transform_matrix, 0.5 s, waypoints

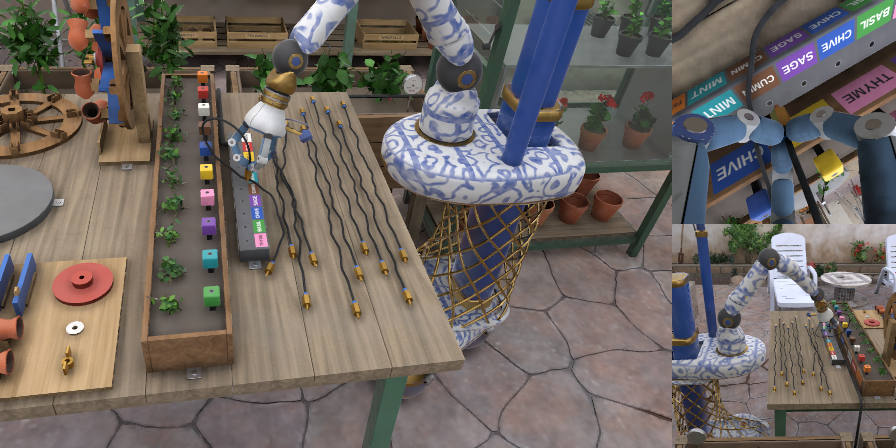R 585 175 88, 36 27 -89, 72 53 45, 5, tips 0 -9 130, 10 5 132, -10 4 131. Base. Camera 677 1229 805, -21 -75 -63, -97 20 9
matrix: -0.595 0.716 0.364 0.585 0.804 0.529 0.272 0.175 0.002 0.454 -0.891 0.088; gripper: 0.005; thumb: 0.000 -0.009 0.130; index: 0.010 0.005 0.132; middle: -0.010 0.004 0.131
base: 0.000 0.000 0.000

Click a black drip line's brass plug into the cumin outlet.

matrix: -0.487 0.822 0.295 0.602 0.873 0.457 0.167 0.172 0.002 0.340 -0.941 0.073; gripper: 0.000; thumb: 0.000 -0.006 0.128; index: 0.003 0.001 0.127; middle: -0.003 0.002 0.126
